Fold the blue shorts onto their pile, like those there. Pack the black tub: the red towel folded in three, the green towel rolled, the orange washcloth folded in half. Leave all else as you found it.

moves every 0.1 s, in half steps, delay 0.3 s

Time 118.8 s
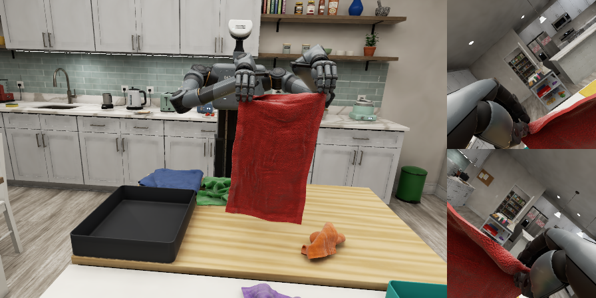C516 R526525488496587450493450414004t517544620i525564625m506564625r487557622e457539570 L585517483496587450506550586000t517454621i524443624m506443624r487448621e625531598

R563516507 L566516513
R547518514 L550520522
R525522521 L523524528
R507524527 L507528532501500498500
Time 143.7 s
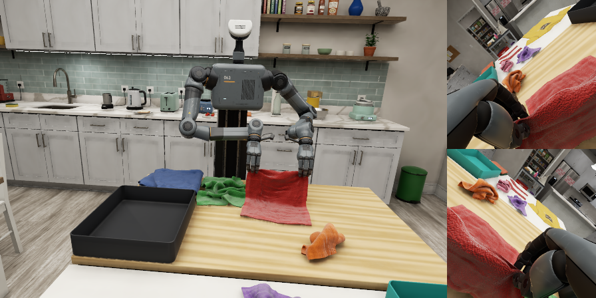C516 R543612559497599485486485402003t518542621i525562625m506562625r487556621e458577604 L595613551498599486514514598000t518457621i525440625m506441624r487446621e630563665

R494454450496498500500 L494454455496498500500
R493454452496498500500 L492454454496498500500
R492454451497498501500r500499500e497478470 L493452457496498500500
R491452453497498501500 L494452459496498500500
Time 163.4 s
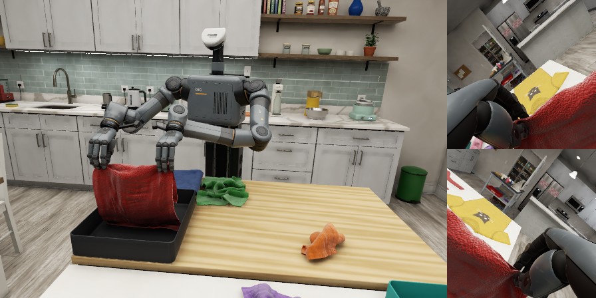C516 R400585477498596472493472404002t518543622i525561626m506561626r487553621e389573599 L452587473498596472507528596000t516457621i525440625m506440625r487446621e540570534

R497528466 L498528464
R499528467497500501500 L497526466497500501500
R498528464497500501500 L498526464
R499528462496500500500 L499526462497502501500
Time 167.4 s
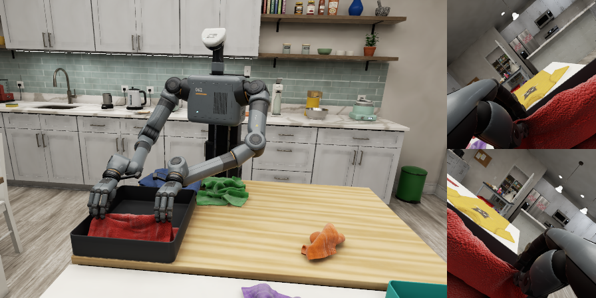C516 R400628470496588453493453412002t518543622i525561626m506561626r487552621e408590604 L452629466496588454507547588000t516456621i525440625m506440625r487446621e538581544

R502526529497500501500 L503526530
R503524530497500501500 L503524530497500501500
R503524530 L502524529
R504522525498498499500 L501522526497500501500
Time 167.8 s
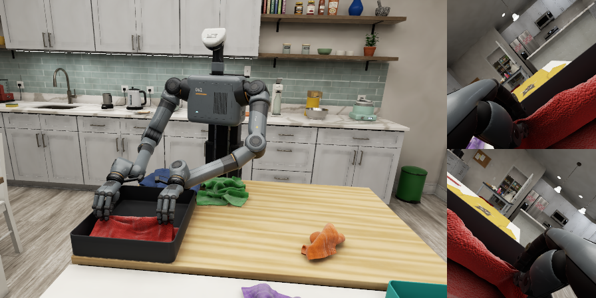C516 R400633476496588452493452413002t518543622i525561626m506561626r487552621e410593609 L452635472496588452507548587000t516456621i525440625m506440625r487446621e539583546

R501518522498498499500 L501518522
R502514517 L502516517
R502512513 L502512513
hold
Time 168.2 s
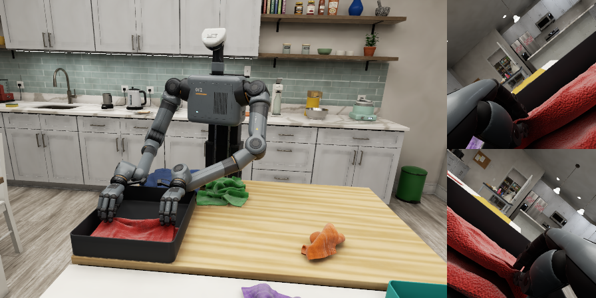C516 R401638481496587451493451413002t518543622i525561626m506561626r487552621e412595614 L453639477496587451507549587000t516456621i525440625m506440625r487446621e540585548

hold
hold
hold
R498490492 L499490490
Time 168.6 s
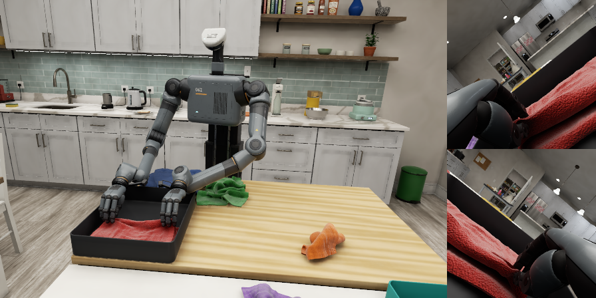C516 R401640484497587450494450414002t518543622i525561626m506561626r487552621e413596616 L453641480496587451507550587000t516456621i525440625m506440625r487446621e540586550

R498480480 L499480478503500499500
R498470471503502499500 L498470468
R499464467507502500500 L497466466504500500500
R498458464 L498462464505500499500e499480478
R497458466504500500500 L499460467505500499500e498478476
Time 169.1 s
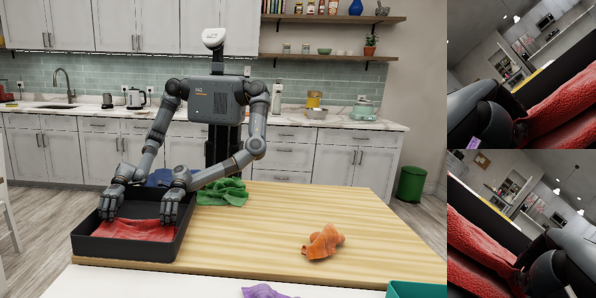C516 R400637481497587450493450413002t518543622i525561626m506561626r487552621e411595613 L453639477496587451507549587000t516456621i525440625m506440625r487446621e540585548

R496458467507500500500e470470464 L499458467505500499500
R498456468507500500500e470468464 L499456467507500500500
R496454467507500500500 L498454468507500500500
R498454468507500500500 L497454470506500501500
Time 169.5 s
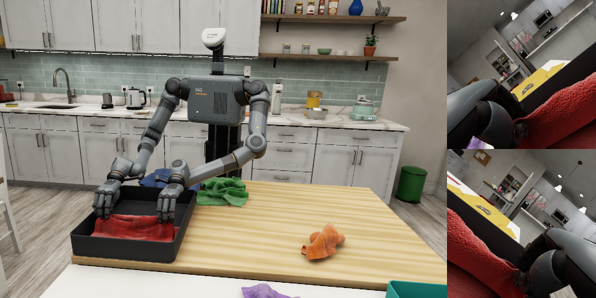C516 R400629474496589454493454411002t517543622i525561626m506561626r487552621e406590605 L452631470497589455507545589000t516456621i525440625m506440625r487446621e539581543

R499450469507498500500 L497452470507500500500
R498450471507500500500 L498450471507500500500
R498450476507500500500 L500450477507498500500
R499452481507500500500 L498452483507498500500
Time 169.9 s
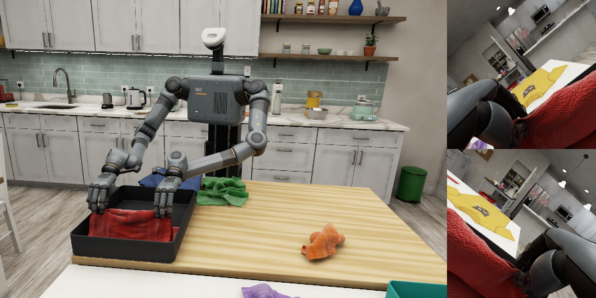C516 R399619467497591460492459409002t517543622i525561626m506561626r487552621e402583598 L452621463497591459507541591000t516456621i525440625m506440625r487446621e538577540

R499450486507500500500 L500450488508500498500
R498448492510500499500 L500450493510500499500e498478483
R499446497510500499500 L500448496510500499500e499476481
R501444498510498499500 L501444498510500499500
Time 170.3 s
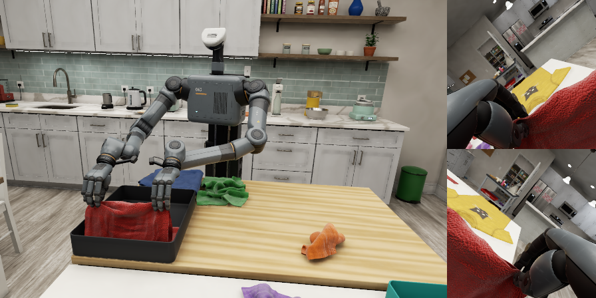C516 R399609463497594465492465407002t517543622i525561626m506561626r487552621e399577592 L451611458497594465507535593000t516456621i525440625m506440625r487446621e537573537

R501444503512500500500 L500444504512500500500
R500444507512500500500t504528485 L499444509512500500500
R502446513510500499500 L501448514510500499500
R499448518510500499500 L501450519510500499500
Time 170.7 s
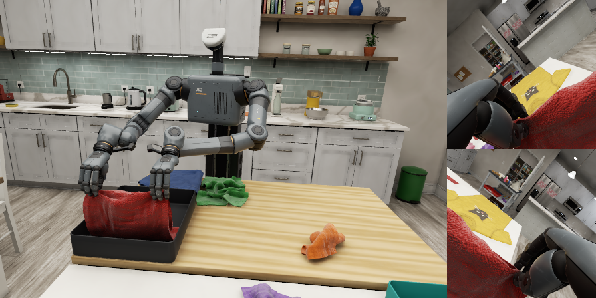C516 R399598462498596472492472404002t517543622i525561626m506561626r487552621e396571588 L451600458498596472508528596000t516457621i525440625m506440625r487446621e536568533

R502452524510500499500 L503452523510498499500
R503452527510500499500 L503454527510498499500
R503454530510500499500 L502454532510500499500e498484492
R502456532510498499500 L501454533510500499500e501484491
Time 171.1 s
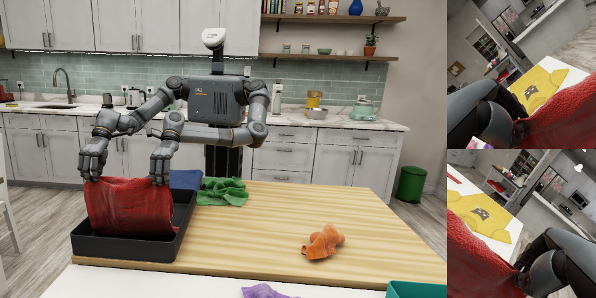C516 R399587466498598479492479403002t517542622i525561626m506561626r487552621e393567587 L451589461498598479508521598000t516457621i525440625m506440625r487446621e536566532

R501456533510500499500 L503456534508500498500
R503458534509500501500 L503460534508500498500
R501460533507500500500 L503460534507500500500
R504464533505500499500 L503464534507500500500
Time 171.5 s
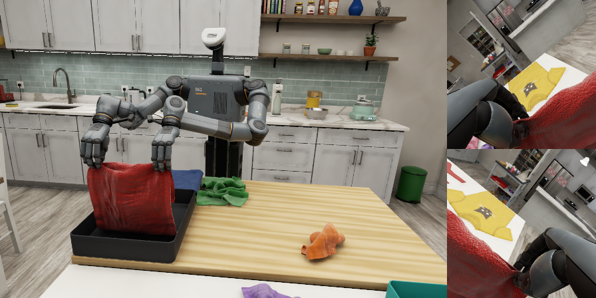C516 R400577472499599486492486401002t517542622i525561626m506560626r487552621e390564588 L452579468499599486508514599000t516457621i525440625m506441625r487446621e535563530

R503470534505500499500e483488513 L502470536
R504474537 L501476538503500499500
R503480543504500500500 L503482543504500500500
R504486549 L504486549
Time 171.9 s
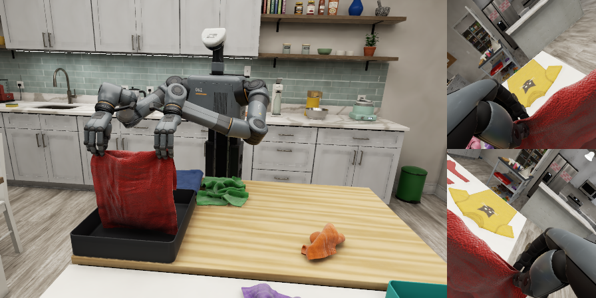C516 R400570479499599490491490401002t517542622i525561626m506560626r487552621e388562589 L453572474499600490508510599000t516457621i525440625m506441625r487446621e534562530

R505490551504498500500 L504490553503500499500
R505494554 L504494556504500498500
R505498551503500499500 L505498551
R503500546 L503502546
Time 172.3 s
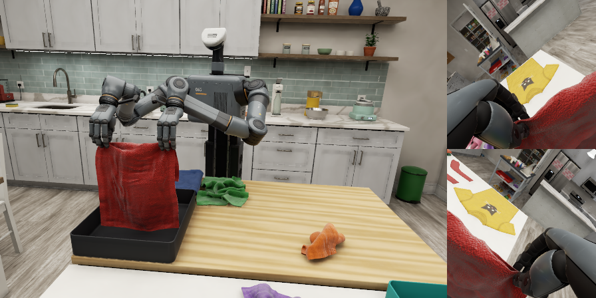C516 R401565489499600492492492401002t517542622i525560626m506560626r487552621e383562596 L453567485499600493508507599000t516457621i525440625m506441625r487446621e534564531

R503500534 L502502536
R502500524 L502502524
R502502513 L500502512e503500499
Le502496497
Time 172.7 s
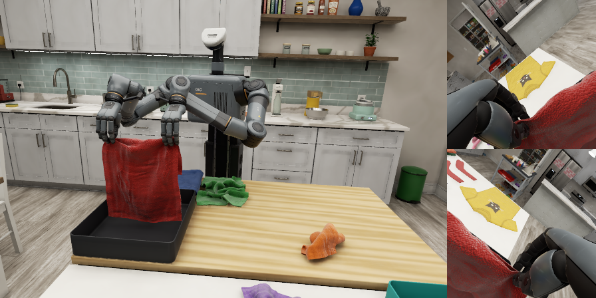C516 R402565500499600494492493401002t517542622i525560626m506560626r487552621e381565603 L454567495500600494508506599000t516457621i525440625m506441625r487446621e534567533

hold
hold
hold
hold
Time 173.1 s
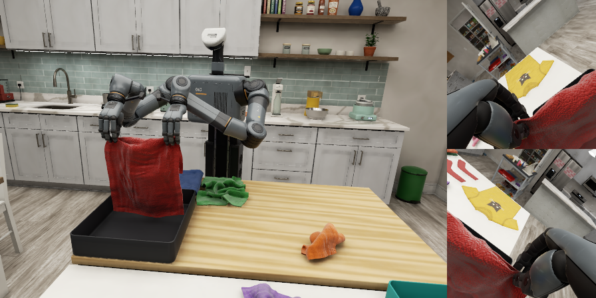C516 R402565502499600494492494401002t517542622i525560626m506560626r487552621e381565604 L454567498500600494508506599000t516457621i525440625m506441625r487446621e534567533

hold
hold
hold
hold
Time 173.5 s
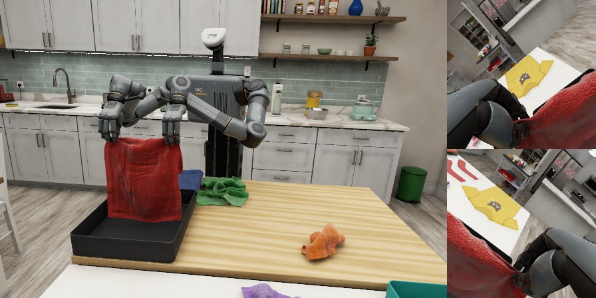C516 R402565502499600494492494401002t517542622i525560626m506560626r487552621e381565604 L454567498500600494508506599000t516457621i525440625m506441625r487446621e534567533

R501500519503500499500 L503500518503500502500e504498498
R502502536505500499500 L505502535506500501500e526472480
R503504543507498500500 L504506544507500500500e534452469
R504506541507498500500 L505508542507498500500e530452473
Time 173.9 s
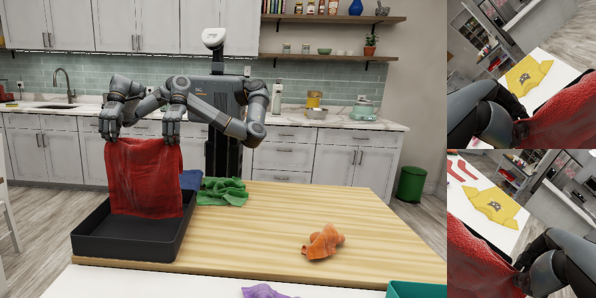C516 R402565502499600494492494401002t517542622i525560626m506560626r487552621e381565605 L454567498500600494508505600000t516457621i525440625m506441625r487446621e534567532

R502510532507500500500 L505510531e517476487
R502514517505500499500 L502512517504500500500e512492495
R500522500 L500522500e515490495
R499528486 L499530486e518484492
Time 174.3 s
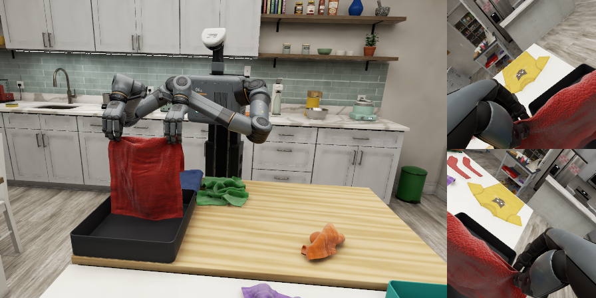C516 R403567511500600498492498400002t517542622i525560626m506560626r487552621e379566610 L455569507500600499507501600000t516457621i525440624m506441625r487446621e540559527

R500528477 L501528475e515488495
R499520469 L499520469
R498514464 L498514464
R496512463 L497512461
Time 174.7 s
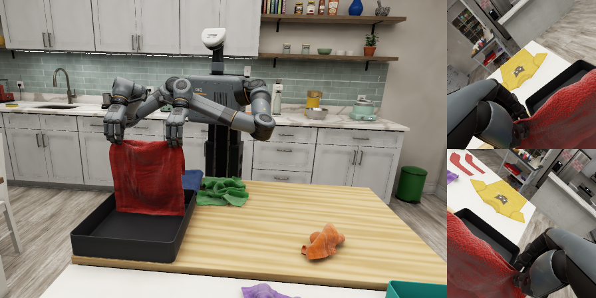C516 R403572511501600500492501400002t517542622i525560625m506560626r487552621e380568610 L455574507500600500508500600000t516457621i525440624m506441625r487446621e543556526

R497512461 L498508460
R498510460 L498508460
R498510460 L496508459
R496510459 L496510459
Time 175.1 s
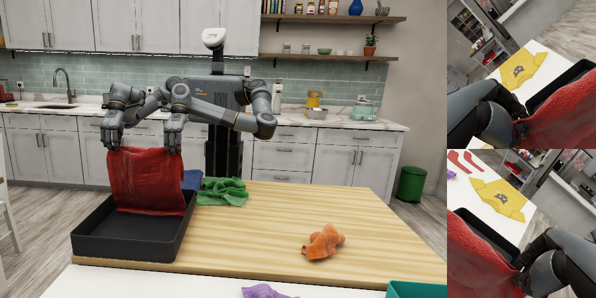C516 R402575503501600501492501400002t517542622i525560625m506560626r487552621e382567604 L455577499500600501508499600000t516457621i525440624m506441624r487446621e544556526

R497512461 L497512461
R496512463 L499514462
R498516464 L498514464
R498516464 L498516464
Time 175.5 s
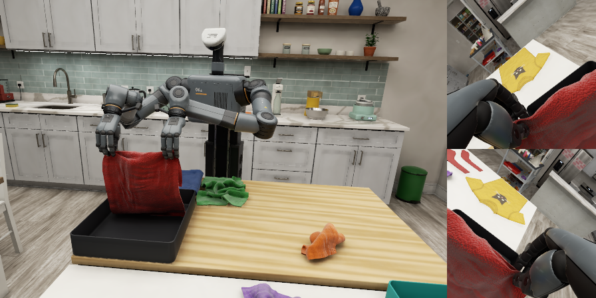C516 R401577494501600501492501400002t517542622i525560625m506560626r487552621e384566598 L454579490500600501508499600000t516457621i525440624m506441624r487446621e544555526

R498516464 L498516464e498492496
R498516464 L498516464
R498516468 L499514467
R499514474 L499514474
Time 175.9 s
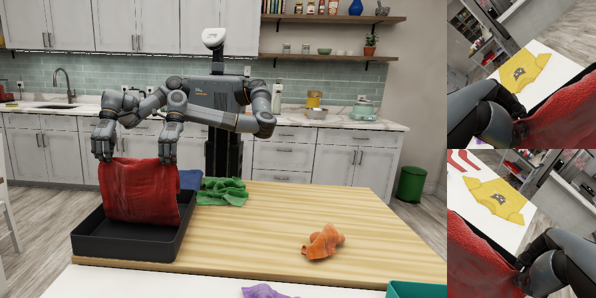C516 R401581486501600501492501400002t517542622i525560625m506560626r487552621e387565592 L453583482500600501508499600000t516457621i525440624m506441624r487446621e543554525

R499510481 L500510479
R499506486 L499506486
hold
hold
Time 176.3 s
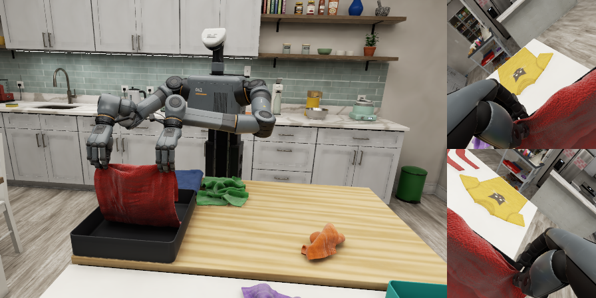C516 R400584479501600501492501400002t517542622i525560625m506560626r487552621e390564588 L453586475500600501508499600000t516457621i525440624m506441624r487446621e542554525

hold
L502500501
hold
hold
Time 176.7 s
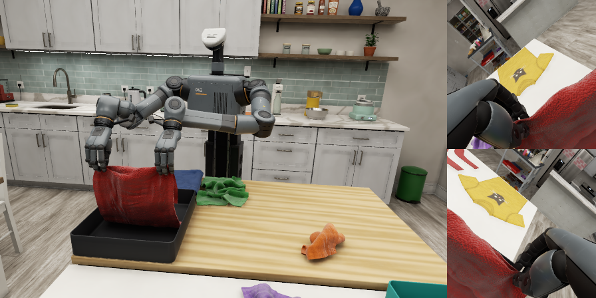C516 R400585478501600500492501400002t517542622i525560625m506560626r487552621e390564588 L453587474500600500508500600000t516457621i525440624m506441624r487446621e541554525

hold
L502500501
hold
hold
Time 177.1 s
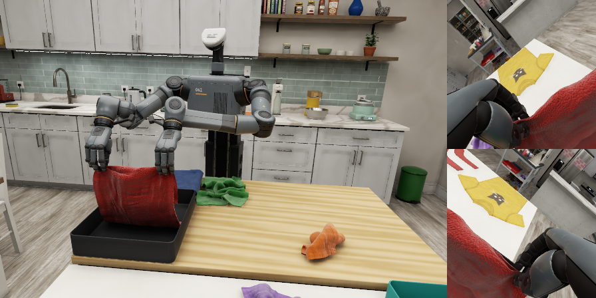C516 R400585478501600500492500400002t517542622i525560625m506560626r487552621e390564588 L453587474499600500508500600000t516457621i525440624m506441624r487446621e541554525

hold
hold
R501500491 L501500491
R499500481 L499498481
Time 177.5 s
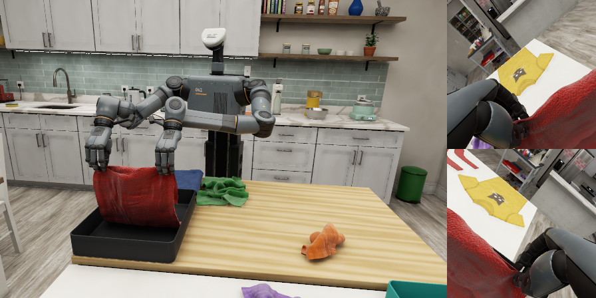C516 R400585478501600500492500400002t517542622i525560625m506560626r487552621e390564588 L453587474499600500508500600000t516457621i525440624m506441624r487446621e542554525

R498500471 L497498473
R499500467 L497498466
R498498464499500502500 L496498463
R495498465 L495498465498500499500
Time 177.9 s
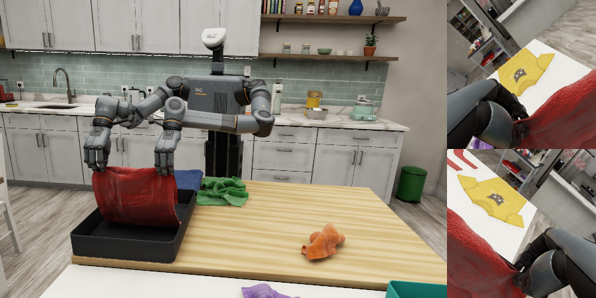C516 R400585475501600501492501400002t517542622i525560625m506560626r487552621e392563585 L453587471500600501507500600000t516457621i525440624m506441624r487446621e540553525

R497498466 L497498466
R499500467 L497498466
R500500468 L498496468
R498498471 L500498472
